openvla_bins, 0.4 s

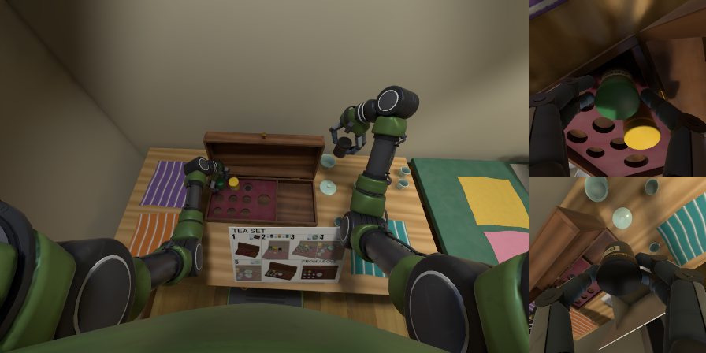R 276 -112 744, 0 49 87, 75 57 -33, 40, tips 0 -29 145, 12 29 146, -12 28 147. L -215 30 1026, 0 49 87, 61 -69 39, 58, tips 0 38 145, 12 -37 146, -12 -37 147. Base. Head 3 60. Camera 964, 0 -49 -87

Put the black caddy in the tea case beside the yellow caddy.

97 135 133 128 128 128 52 128 128 128 128 128 128 128 128 128 128 114 98 128 128 128 122 128 129 128 128 128 128 128 128 128 128 128 128 128 128
